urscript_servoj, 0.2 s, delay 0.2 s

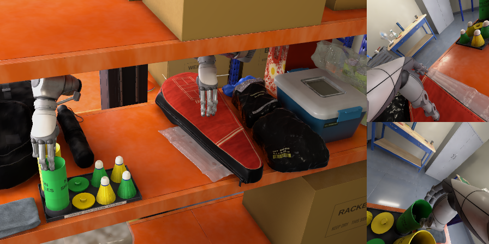R joints 66 75 -56 67 64 -63 42, 756 -659 201, 6 -3 -100, 86 -51 7, 50, tips 13 18 134, 26 84 136, 7 84 135, -11 44 71. L joints 76 26 -53 100 50 -89 56, 680 -64 186, 0 0 -100, -92 40 0, 104, tips 9 10 133, 25 -112 135, 6 -113 135, -11 -113 131. Torso joints 689. Base. Camera 1847 -938 1064, -69 47 -55, 53 84 5
servoj([1.1520, 1.3121, -0.9710, 1.1707, 1.1209, -1.1037, 0.7274]) # right
rq_move(133) # right
set_thumb([0.013, 0.018, 0.134]) # right
set_index([0.026, 0.084, 0.136]) # right
set_middle([0.007, 0.084, 0.135]) # right
set_ring([-0.011, 0.044, 0.071]) # right
servoj([1.3178, 0.4566, -0.9272, 1.7539, 0.8746, -1.5466, 0.9742]) # left
rq_move(0) # left
set_thumb([0.009, 0.010, 0.133]) # left
set_index([0.025, -0.112, 0.135]) # left
set_middle([0.006, -0.113, 0.135]) # left
set_ring([-0.011, -0.113, 0.131]) # left
set_torso([0.689])
set_base([0.000, 0.000, 0.0000])

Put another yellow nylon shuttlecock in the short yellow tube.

servoj([1.1745, 1.3383, -0.9527, 1.2755, 1.1030, -1.1818, 0.7950]) # right
rq_move(132) # right
